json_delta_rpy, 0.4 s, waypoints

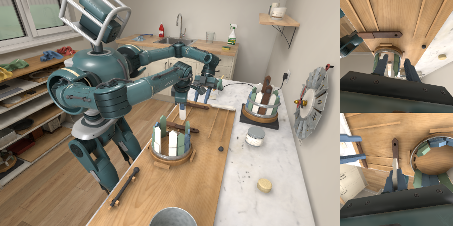R 420 33 1067, -7 38 -92, 18 -90 -39, 7. L 476 160 1046, -5 -56 -83, 97 -23 9, 43. Base. Camera 637 -705 1501, -30 80 -53, 93 36 2

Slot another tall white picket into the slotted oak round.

{"right": {"position": {"x": -51.9, "y": -15.2, "z": -16.9}, "rotation": {"roll": -21.2, "pitch": -3.7, "yaw": 14.6}, "grip": 0.00}, "left": {"position": {"x": 46.0, "y": 109.9, "z": -20.4}, "rotation": {"roll": 16.9, "pitch": -9.4, "yaw": -30.8}}, "base": {"forward": 0.0, "left": 0.1, "turn_left": 0.0}}
